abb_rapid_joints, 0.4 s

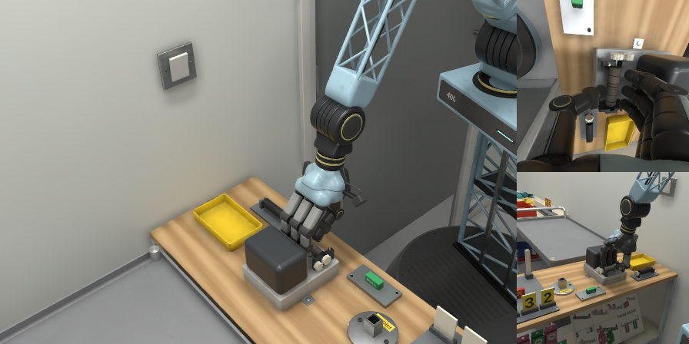R joints -14 31 1 117 2 18 -4, 673 164 76, 21 7 -98, 93 28 22, 25, tips 0 -4 171, 30 44 178, 0 44 178, -30 44 178. Torso joints 526. Camera 1084 1014 975, -26 -75 -61, -93 37 -7
MoveAbsJ [-14.0,31.5,0.7,117.4,1.6,18.3,-3.7], vmax, fine, tool0;
g_MoveTo 24.9;
Set_thumb [0.0,-4.1,171.5];
Set_index [30.3,44.4,178.0];
Set_middle [0.0,44.1,178.1];
Set_ring [-30.3,44.3,178.0];
Set_torso [525.8];

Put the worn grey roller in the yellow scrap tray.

MoveAbsJ [-14.0,33.4,0.7,117.0,1.6,16.7,-3.8], vmax, fine, tool0;
g_MoveTo 25.1;
Set_thumb [0.0,-3.9,171.9];
Set_index [30.3,45.2,178.3];
Set_ring [-30.3,44.1,177.9];
